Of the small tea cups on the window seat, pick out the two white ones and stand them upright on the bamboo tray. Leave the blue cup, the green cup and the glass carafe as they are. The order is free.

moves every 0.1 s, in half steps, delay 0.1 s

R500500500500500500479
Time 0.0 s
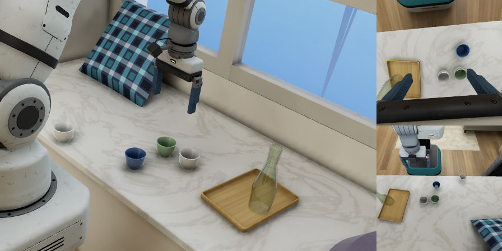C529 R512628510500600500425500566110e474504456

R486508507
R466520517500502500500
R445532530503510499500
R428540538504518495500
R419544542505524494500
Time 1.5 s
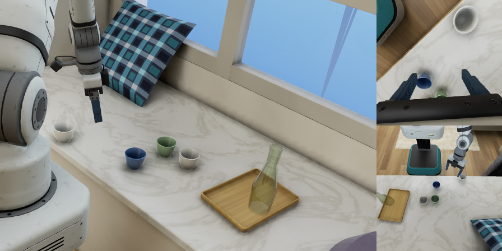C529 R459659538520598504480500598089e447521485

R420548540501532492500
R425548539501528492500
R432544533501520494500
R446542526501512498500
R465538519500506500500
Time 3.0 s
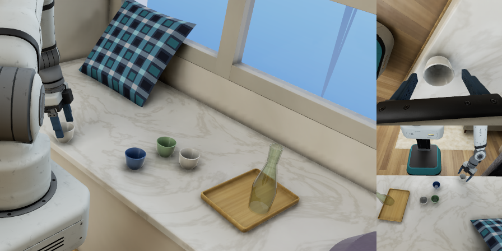C529 R436684550527596498506500600089e428548502

R500512500
hold
hold
hold
hold
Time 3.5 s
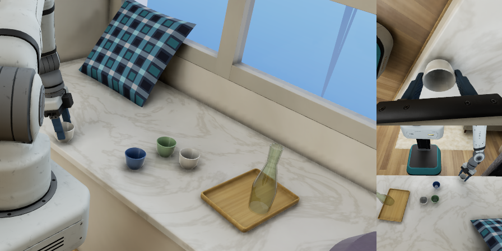C529 R436686550527596498506500600061e428551503

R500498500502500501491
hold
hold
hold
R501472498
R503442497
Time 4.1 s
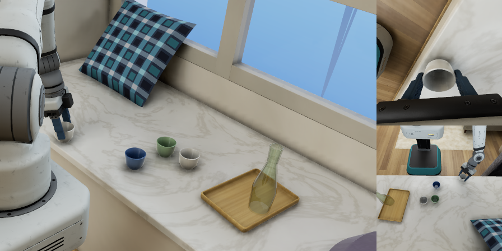C529 R436686550527596499506500600061e428551503

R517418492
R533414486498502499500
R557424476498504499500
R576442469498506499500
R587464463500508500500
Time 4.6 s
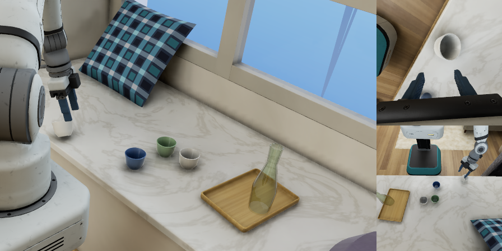C529 R444667547527596498507500600055e433534495

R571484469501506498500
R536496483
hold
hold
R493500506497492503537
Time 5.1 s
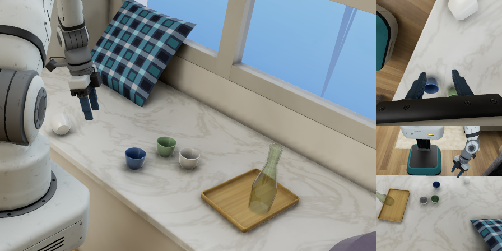C529 R457662541527596497511499599052e441528491

R484502510493482506500
R480504515490476507500
R480504515488470508500
R481502513485468509500
R482502511485468509500
